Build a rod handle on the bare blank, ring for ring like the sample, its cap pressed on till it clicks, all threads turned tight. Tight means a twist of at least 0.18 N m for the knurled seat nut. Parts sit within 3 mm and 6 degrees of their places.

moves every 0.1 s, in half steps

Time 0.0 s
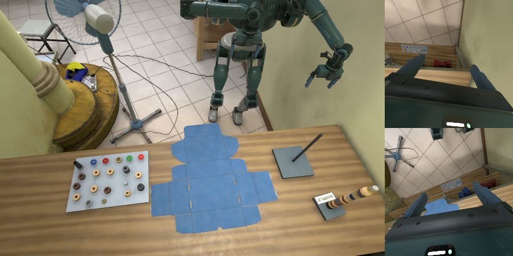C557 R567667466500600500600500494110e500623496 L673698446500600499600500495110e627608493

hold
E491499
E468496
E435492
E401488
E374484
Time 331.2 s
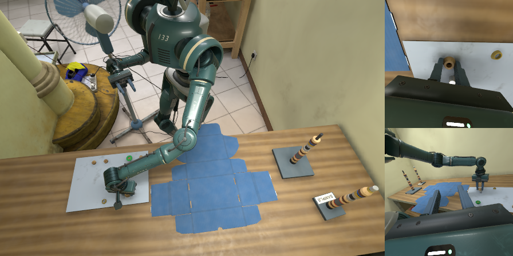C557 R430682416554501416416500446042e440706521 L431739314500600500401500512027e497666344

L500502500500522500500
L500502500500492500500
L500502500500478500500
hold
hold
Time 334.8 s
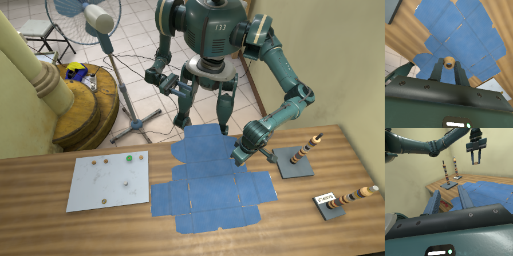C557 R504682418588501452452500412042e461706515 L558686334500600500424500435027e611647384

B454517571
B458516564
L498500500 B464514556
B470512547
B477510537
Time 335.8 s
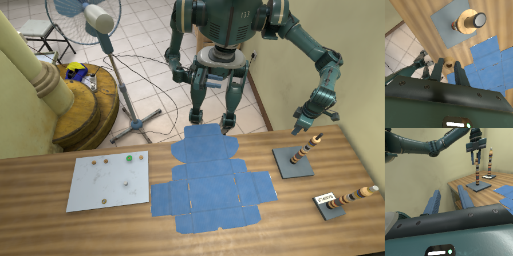C557 R540682434597500477477500403042e474706516 L615686367500600500444500417027e653647430

hold
L502498501
L508490494
L516476486500502500500
L529454477500508500500
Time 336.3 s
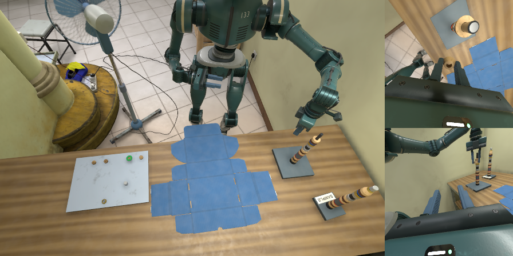C557 R540682434597501477477500403042e474706516 L617684366500600500444500417027e652646430

L539438471500512500500
L544430468500516500500
L541434470500518500500
L534456476500516500500
L524480482500512500500
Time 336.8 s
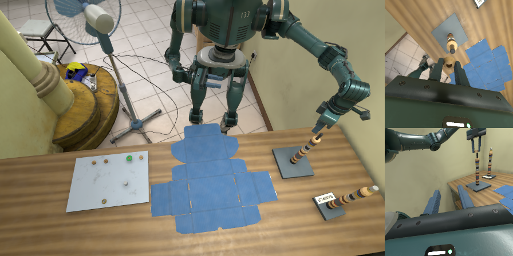C557 R540682434597501477477500403042e474706516 L627668359500600500433500426027e649637426

L513496489
hold
hold
hold
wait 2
L498502499
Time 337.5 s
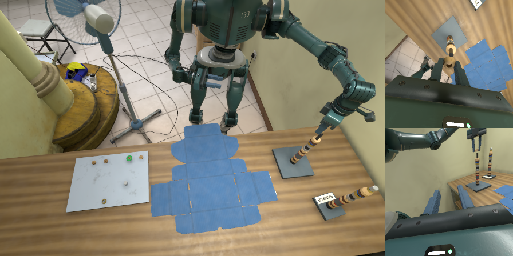C557 R540682434597501477477500403042e474706516 L629667357500600500431500427027e648636426

hold
hold
hold
L501500496
L504500493
L506502491
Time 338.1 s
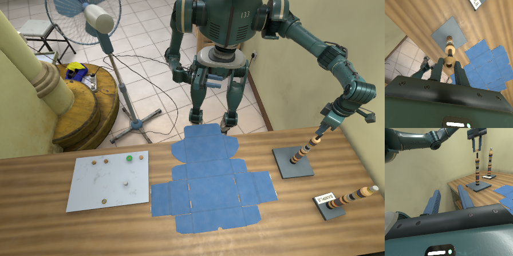C557 R540682434597501477477500403042e474706516 L629668356500600500431500427027e648636425

L508502492
L508502492
L506500491
L504502493
L503504497
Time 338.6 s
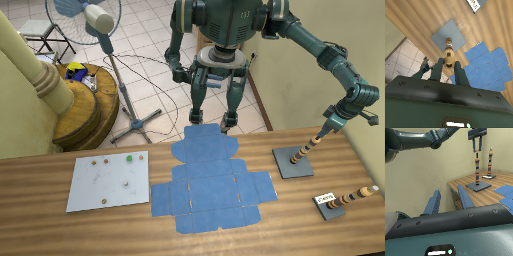C557 R540682434597501477477500403042e474706516 L631668354500600500431500427027e646635424

L502508499
L500510500
L500512500
L500512500
L500512500500502500500
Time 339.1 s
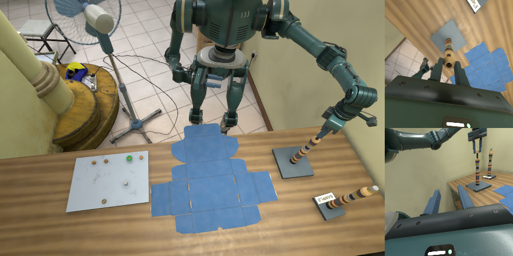C557 R540681434597500477477500403042e474706516 L631671354500600500431500427027e647636425

L500512500
hold
hold
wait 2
L500510500
L500522500
